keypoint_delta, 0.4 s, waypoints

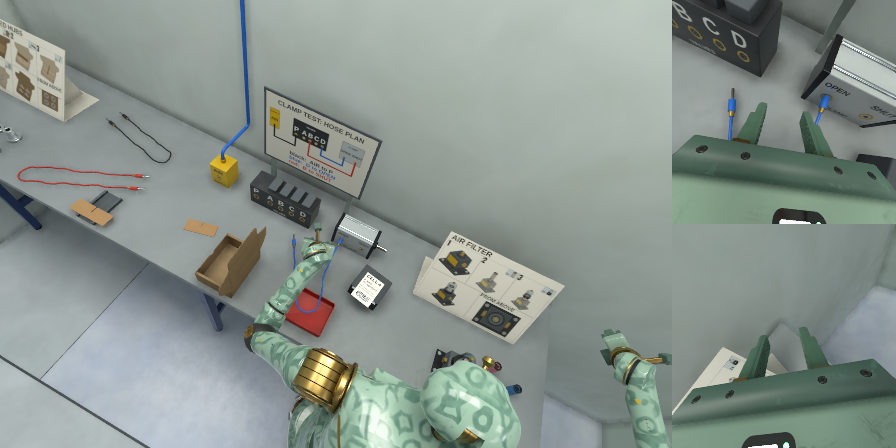R 1004 889 262, 58 60 55, 47 30 -83, 42. L 129 1099 636, 13 72 68, 98 0 -19, 47. Base. Camera 2064, 14 83 54, 99 -17 0

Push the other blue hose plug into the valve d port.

L444536486453504517451502480 B500500500
